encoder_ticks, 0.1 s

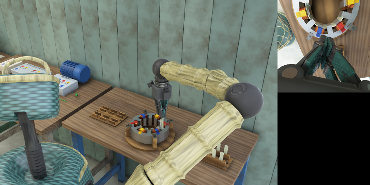R joints 140 45 46 107 -59 -79 6, 693 -268 190, -1 -1 -100, 63 -78 0, 1. Torso joints 500. Camera -533 -434 1007, 85 19 -50, 21 -98 -1
3642,2563,2566,3262,1373,1151,2111,1,500

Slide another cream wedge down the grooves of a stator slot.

3624,2505,2578,3240,1397,1181,2206,0,499
